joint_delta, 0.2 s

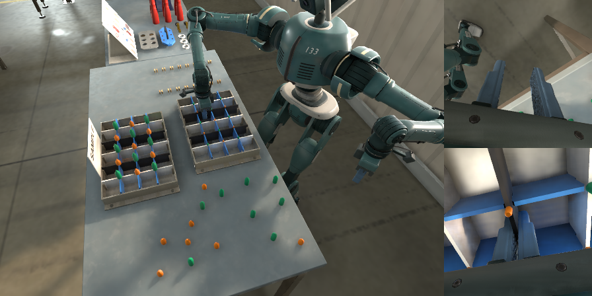R joints 97 49 -115 111 -93 70 83, 419 -216 37, 0 0 -100, -38 -93 0, 4. L joints 129 106 -112 126 -89 109 -52, 275 445 175, 1 0 -100, 96 27 0, 32. Torso joints 409. Base. Camera 931 558 898, -40 -50 -76, -78 62 0

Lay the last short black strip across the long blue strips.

R490497497495492492500496
